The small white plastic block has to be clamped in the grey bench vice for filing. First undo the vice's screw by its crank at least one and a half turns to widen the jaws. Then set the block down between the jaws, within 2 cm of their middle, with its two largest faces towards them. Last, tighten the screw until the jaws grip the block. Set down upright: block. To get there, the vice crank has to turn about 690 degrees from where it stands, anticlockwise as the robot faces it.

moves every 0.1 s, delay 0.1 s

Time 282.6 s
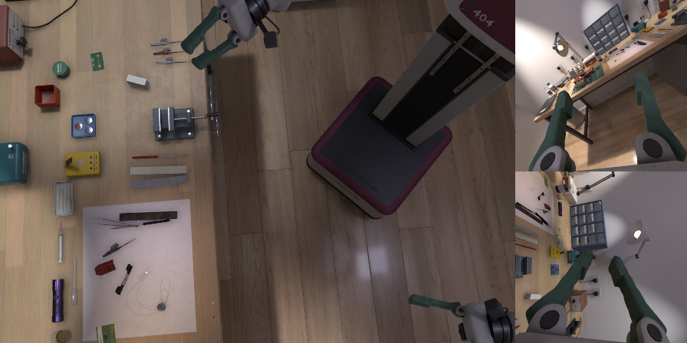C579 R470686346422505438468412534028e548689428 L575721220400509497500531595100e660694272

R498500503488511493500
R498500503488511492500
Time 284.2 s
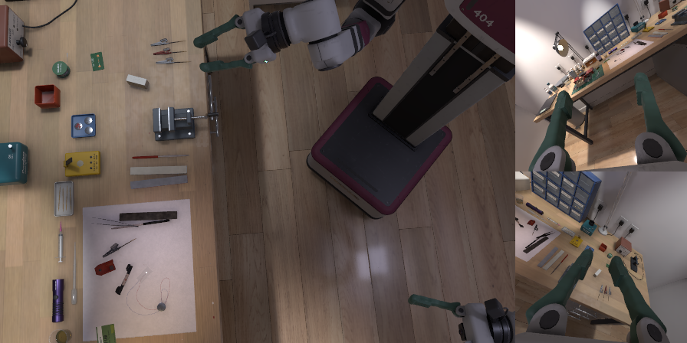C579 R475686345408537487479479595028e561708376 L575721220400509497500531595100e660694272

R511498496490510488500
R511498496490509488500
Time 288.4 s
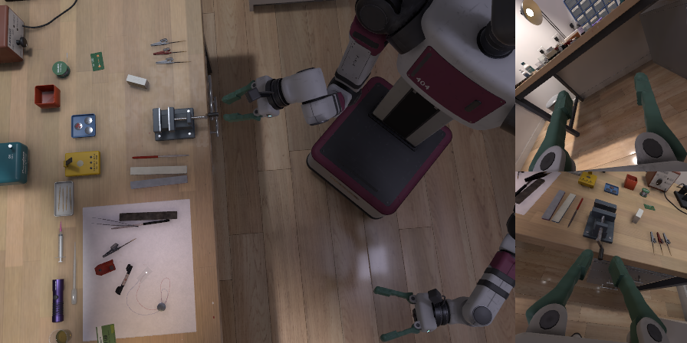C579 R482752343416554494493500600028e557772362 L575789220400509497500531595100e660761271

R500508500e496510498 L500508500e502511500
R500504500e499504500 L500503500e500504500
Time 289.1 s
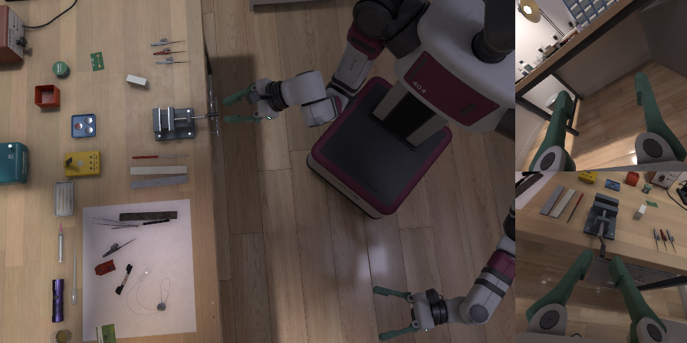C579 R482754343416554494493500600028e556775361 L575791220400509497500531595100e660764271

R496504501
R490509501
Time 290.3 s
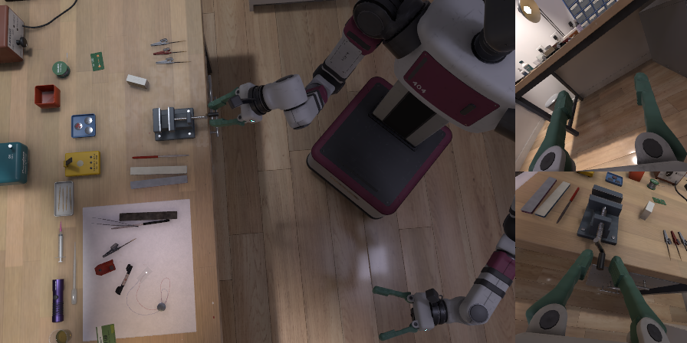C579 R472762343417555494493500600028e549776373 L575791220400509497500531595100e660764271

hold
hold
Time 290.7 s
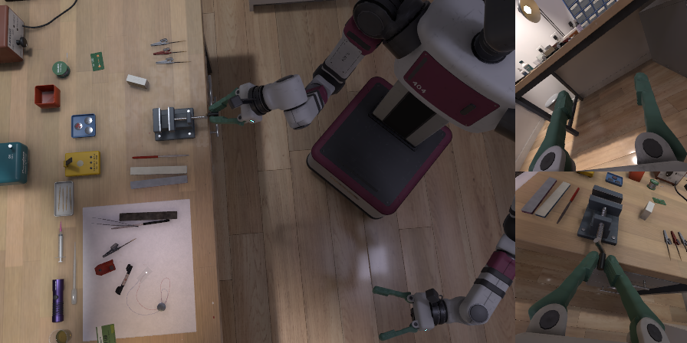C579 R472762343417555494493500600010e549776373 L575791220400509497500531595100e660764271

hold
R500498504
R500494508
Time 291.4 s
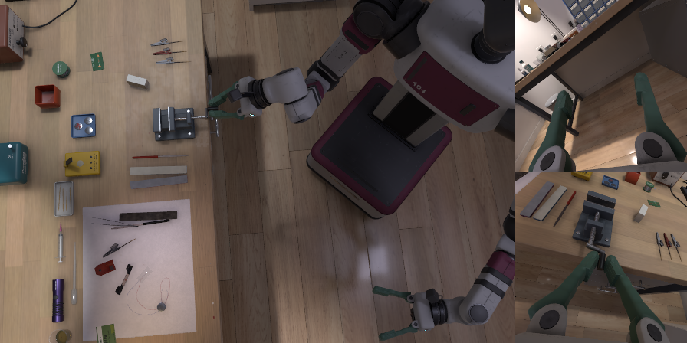C579 R472756346417555494493500600011e542774373 L574791220400509497500531595100e660764271

R501482484
R502490479
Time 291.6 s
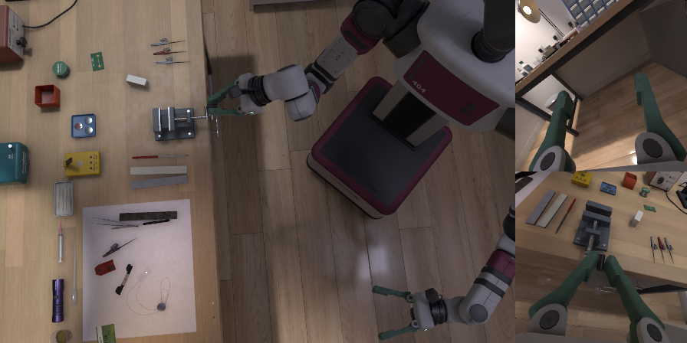C579 R472751344417555495493500600011e539772368 L574791220400509497500531595100e660764271

R502499476
R502507478
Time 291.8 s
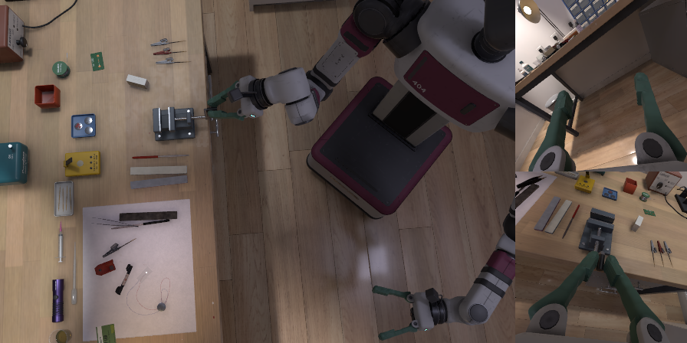C579 R473749340416555495493500600011e541771362 L575791220400509497500531595100e660764271

R501514483
R500518490
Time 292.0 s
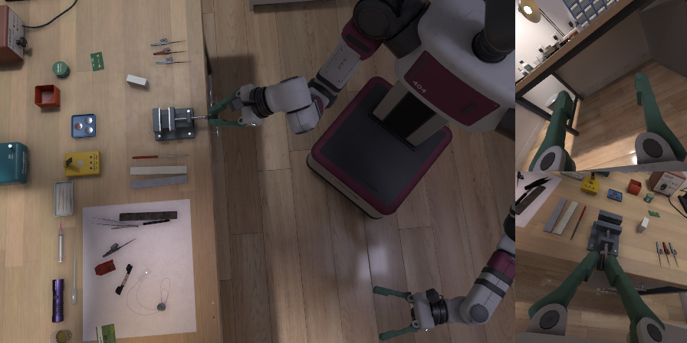C579 R473752336417555494493500600011e545772359 L575791220400509497500531595100e660764272

R500522499
R500524507
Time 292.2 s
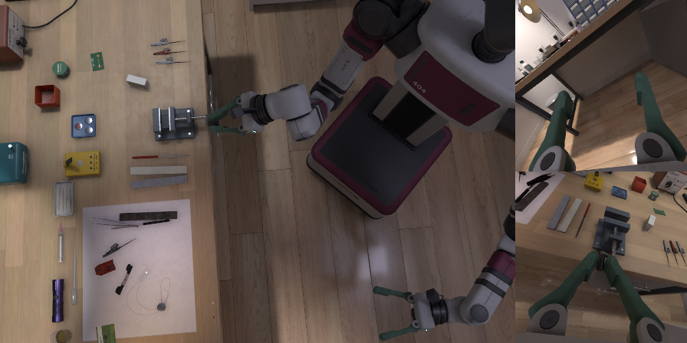C579 R473755334416555494493500600011e548773361 L575791220400509497500531595100e660764272

R499520514
R499512519
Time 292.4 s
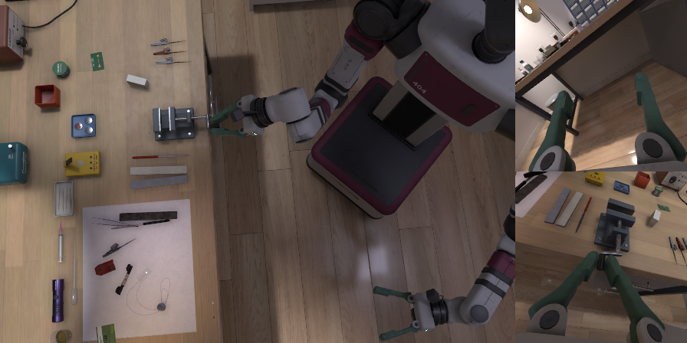C579 R473761335417555494493500600011e551775365 L575791220400509497500531595100e660764272

R499503523
R499496523
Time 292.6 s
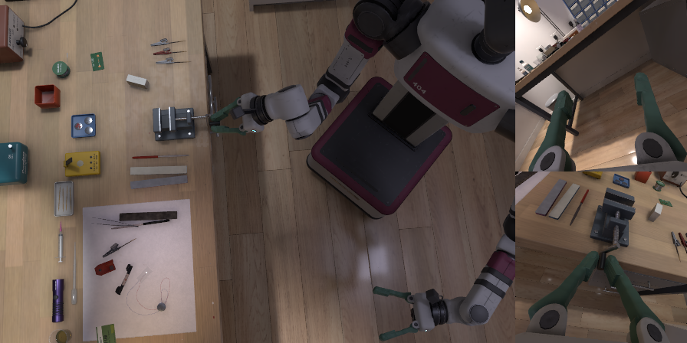C579 R473763339417555494493500600011e551776370 L575791220400509497500531595100e660764272

R499489518
R499483512
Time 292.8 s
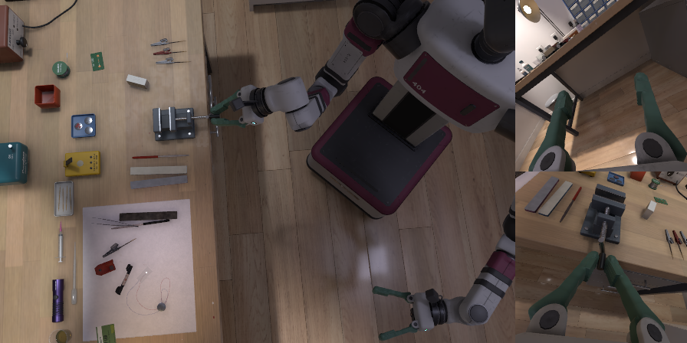C579 R473762344417555494493500600011e548776374 L574791220400509497500531595100e660764271

R500478504
R500476498
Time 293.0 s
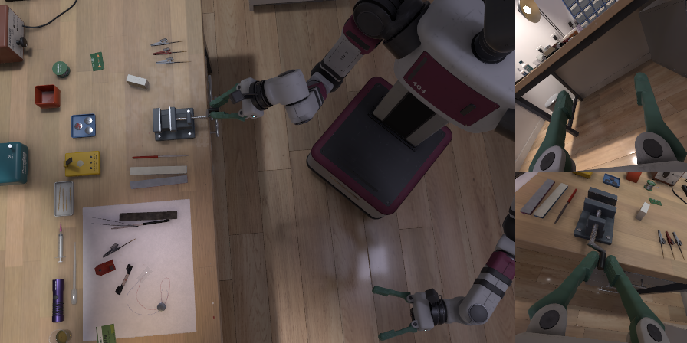C579 R473758346417555494493500600011e544775374 L574791220400509497500531595100e660764271

R501479489
R501483483
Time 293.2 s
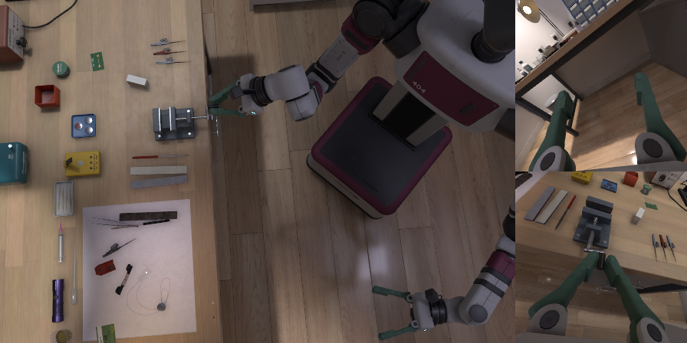C579 R473753345417555494493500600011e541773369 L574791220400509497500531595100e660764271

R502492479
R502500477
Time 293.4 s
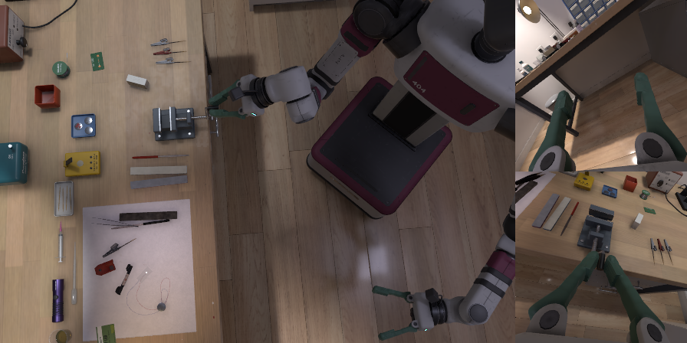C579 R473750342417555494493500600011e541772363 L574791220400509497500531595100e660764271

R501509480
R501515485
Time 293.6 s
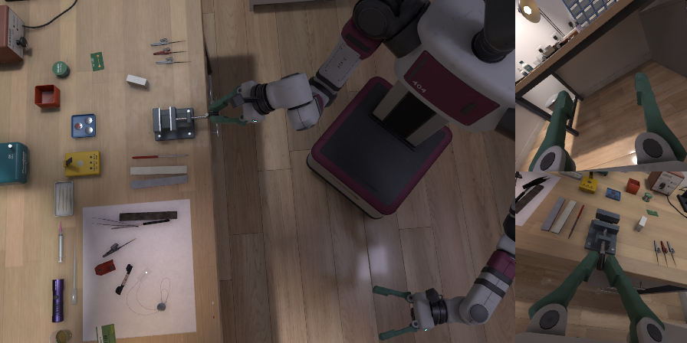C579 R474751337417555494493500600011e544772359 L575791220400509497500531595100e660764271

R501520493
R500522501
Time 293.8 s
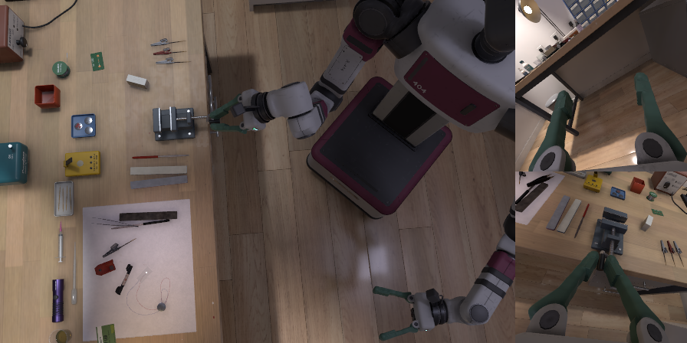C579 R474754334416555494493500600011e548773359 L575791220400509497500531595100e660764272

R499522509
R499518516
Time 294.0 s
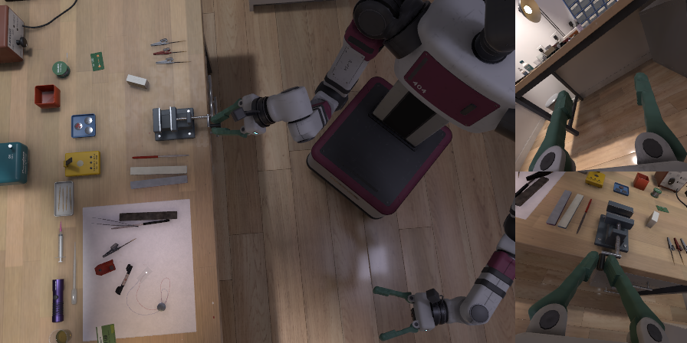C579 R474759335416554494493500600011e551775363 L575791220400509497500531595100e660764272

R499511516 L499499501
R499504514 L499499501
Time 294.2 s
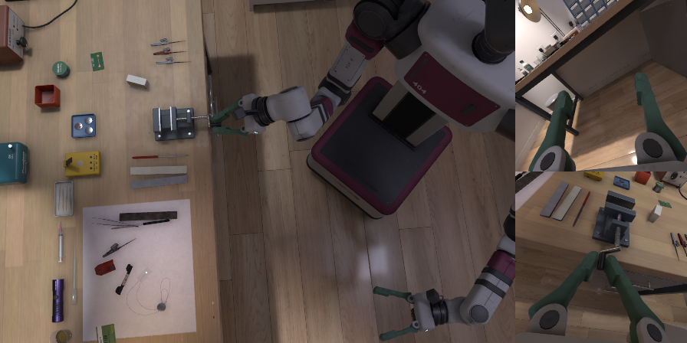C579 R474762338417555494492500600011e552776367 L575791220400509497500531595100e660764272

R499500508
hold
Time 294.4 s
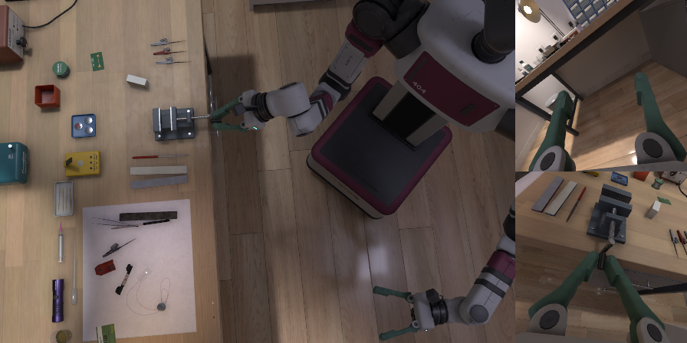C579 R474763340417555494493500600011e552776369 L575791220400509497500531595100e660764272

hold
R500499502
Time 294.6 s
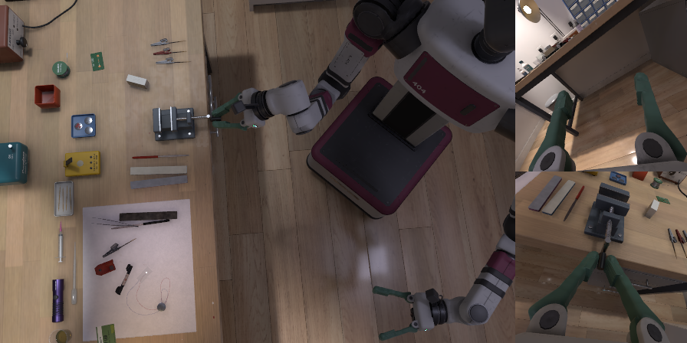C579 R474763340417555494493500600010e552776369 L575791220400509497500531595100e660764272

R500499502500500501517
R500499501
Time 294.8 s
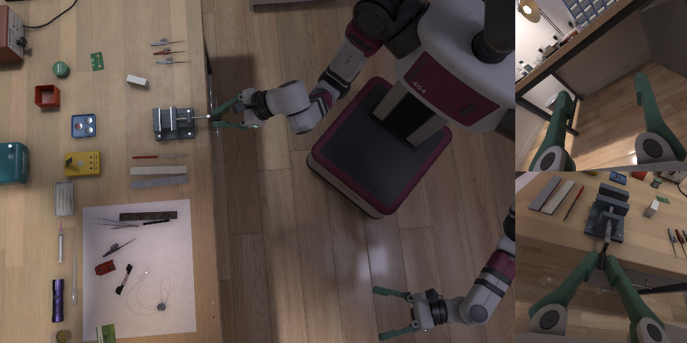C579 R474763341417555494493500600010e552776370 L574791220400509497500531595100e660764272

hold
hold
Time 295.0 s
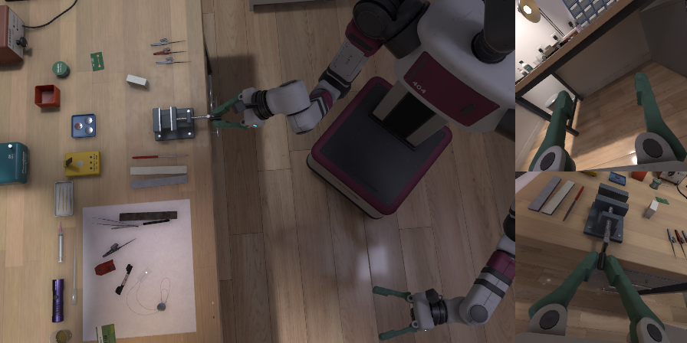C579 R474763341416554494493500600011e552776370 L575791220400509497500531595100e660764271

hold
L500500500
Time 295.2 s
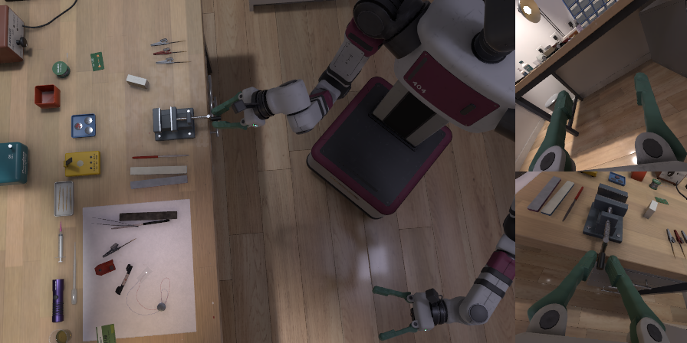C579 R474763341416554494493500600025e552776370 L574791220400509497500531595100e660764271

R501499500
R505493500
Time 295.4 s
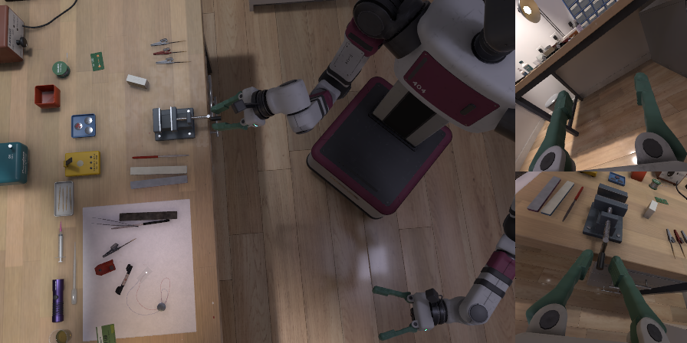C579 R474763341416554494493500600027e552776369 L574791220400509497500531595100e660764272

R508486500500499499540
R498483498501493499540
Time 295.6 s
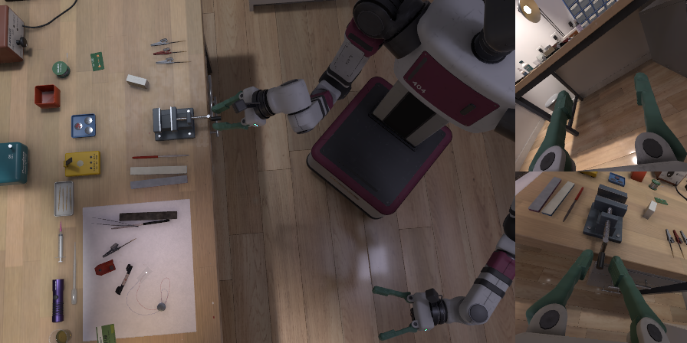C579 R475761341416554494492500600027e552776367 L574791220400509497500531595100e660764272

R484483497501486499540
R477484498502484498540
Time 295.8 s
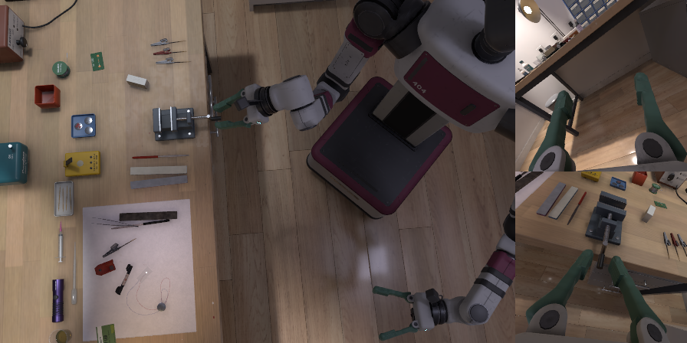C579 R474757340417555488485499599032e543774372 L575791220400509497500531595100e660764272

R477485498503484498536
R478485498504484498500 L500500500
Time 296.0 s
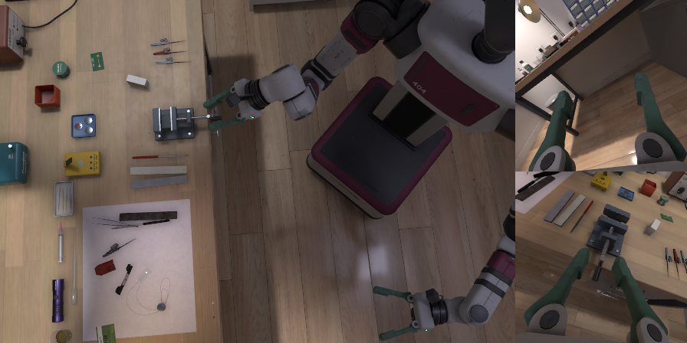C579 R468753340420556479473498596048e531770382 L574791220400509497500531595100e660764272

R479486498505485497500
R478488500505486496500
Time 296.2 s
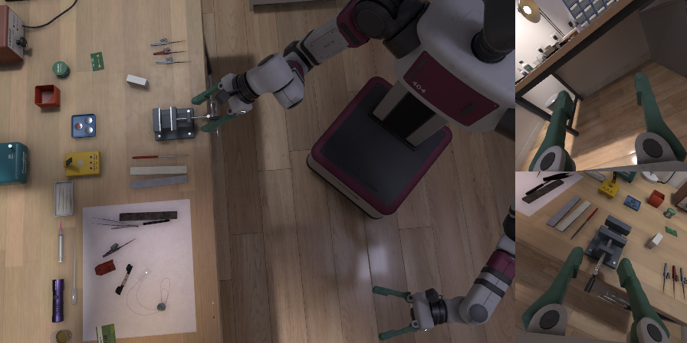C579 R463750339424558472462495592066e521762393 L575791220400509497500531595100e660764272

R476490502505485495500
R475492505506485494500
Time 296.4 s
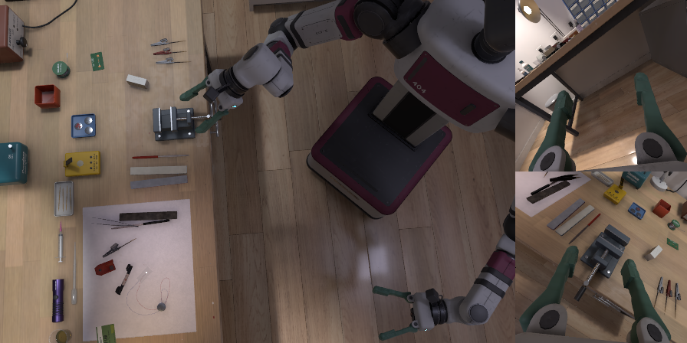C579 R458748339429562467452492588071e512749405 L575791220400509497500531595100e660764272

R475493507506485493500
R473495510505484493500
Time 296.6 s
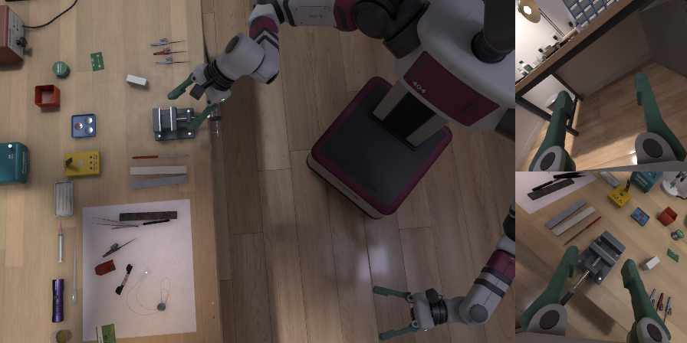C579 R453746341436567463443491581071e507734414 L575791220400509497500531595100e660764272

R472497513504484493500
R472499515503485494500
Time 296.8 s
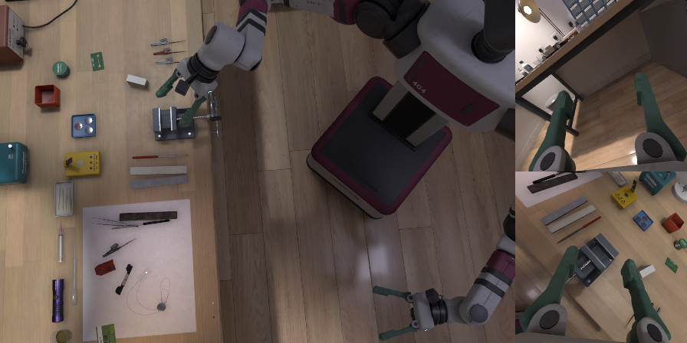C579 R447745343445572458433491573071e506722418 L575791220400509497500531595100e660764272

R473501517502486495500
R475503518501487496500
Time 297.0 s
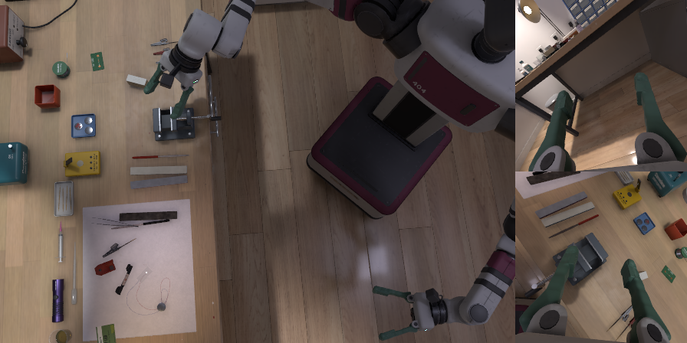C579 R441746347453576454425493565071e505717419 L575791220400509497500531595100e660764272

R478503518501488497500
R480505518501488497500
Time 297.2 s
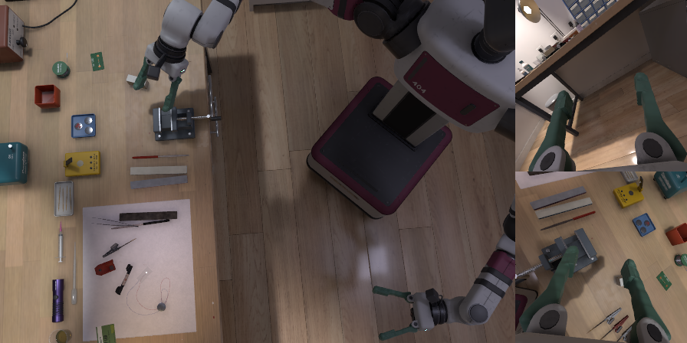C579 R436746351460577451418495557071e504715417 L575791220400509497500531595100e660764272

R482506518500488496500
R484506519500488497500
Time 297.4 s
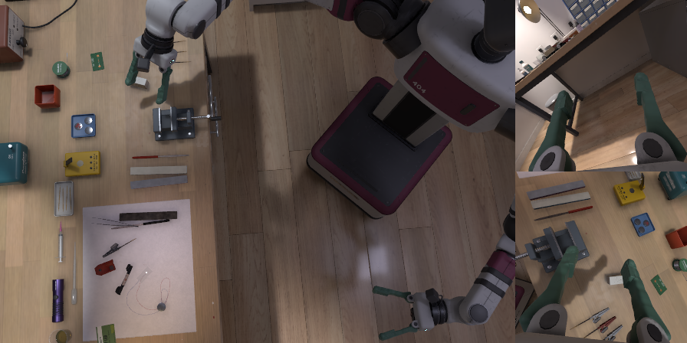C579 R431747355468579447413497549071e502716414 L575791220400509497500531595100e660764272

R486506520499489498500
R487506521498490500500
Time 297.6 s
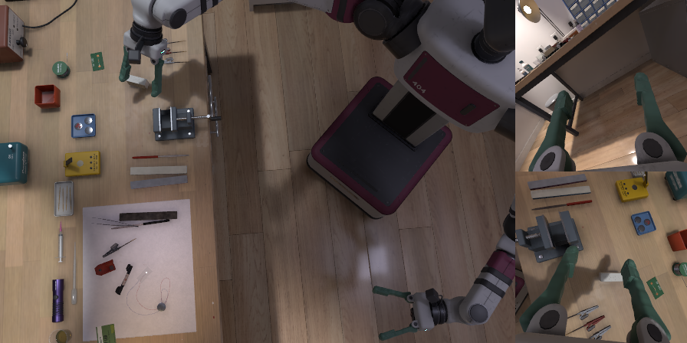C579 R428749359475579444409500541071e500716410 L574791220400509497500531595100e660764272

R489506520498490501500
R493505516498493502500
